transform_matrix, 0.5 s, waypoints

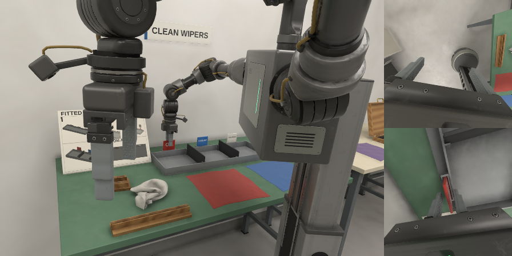R 425 -593 79, 0 1 -100, -47 88 1, 26. L 408 451 419, 0 0 -100, 0 -100 0, 110. Base. Camera 311 787 583, -1 -96 -28, -100 -1 6
right matrix: -0.880 -0.475 -0.004 0.425 -0.475 0.880 0.007 -0.593 0.000 0.008 -1.000 0.079; gripper: 0.026
left matrix: 1.000 0.000 0.000 0.408 0.000 -1.000 0.000 0.451 0.000 0.000 -1.000 0.419; gripper: 0.110
base: 0.000 0.000 0.000

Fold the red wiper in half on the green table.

right matrix: -0.985 -0.175 -0.005 0.413 -0.175 0.985 0.002 -0.554 0.005 0.003 -1.000 0.140; gripper: 0.044
left matrix: 1.000 0.000 0.000 0.407 0.000 -1.000 0.000 0.451 0.000 0.000 -1.000 0.419; gripper: 0.044
base: 0.000 0.000 -0.001
